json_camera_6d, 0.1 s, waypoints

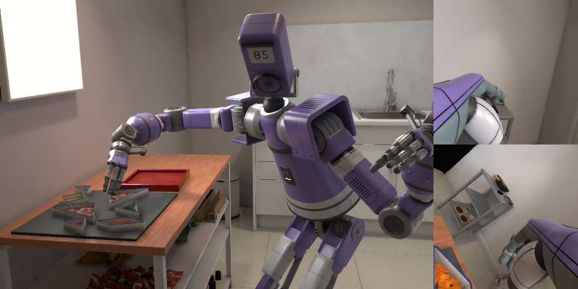R -328 147 1382, -23 96 -19, 26 -12 -96, 16, tips 15 31 125, 21 62 125, 4 63 125, -12 63 122. L 345 41 909, -81 58 -3, 12 22 97, 96, tips 15 12 123, 21 -106 124, 4 -106 125, -13 -107 122. Base. Camera 550, -3 -98 -20
{"right": {"position": [-0.328, 0.147, 1.382], "rotation": [0.937, 0.269, 0.221, 0.261, -0.124, -0.957], "gripper": 0.016, "thumb": [0.015, 0.031, 0.125], "index": [0.021, 0.062, 0.125], "middle": [0.004, 0.063, 0.125], "ring": [-0.012, 0.063, 0.122]}, "left": {"position": [0.345, 0.041, 0.909], "rotation": [-0.568, -0.786, 0.245, 0.117, 0.217, 0.969], "gripper": 0.096, "thumb": [0.015, 0.012, 0.123], "index": [0.021, -0.106, 0.124], "middle": [0.004, -0.106, 0.125], "ring": [-0.013, -0.107, 0.122]}, "base": [0.000, 0.000, 0.000]}

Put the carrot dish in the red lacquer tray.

{"right": {"position": [-0.321, 0.151, 1.399], "rotation": [0.958, 0.187, 0.218, 0.242, -0.111, -0.964], "gripper": 0.016, "thumb": [0.015, 0.031, 0.124], "index": [0.021, 0.061, 0.126], "middle": [0.004, 0.062, 0.126], "ring": [-0.012, 0.062, 0.122]}, "left": {"position": [0.345, 0.041, 0.909], "rotation": [-0.568, -0.786, 0.244, 0.117, 0.217, 0.969], "gripper": 0.096, "thumb": [0.015, 0.012, 0.123], "index": [0.021, -0.106, 0.124], "middle": [0.004, -0.106, 0.125], "ring": [-0.013, -0.107, 0.122]}, "base": [0.000, 0.000, 0.000]}
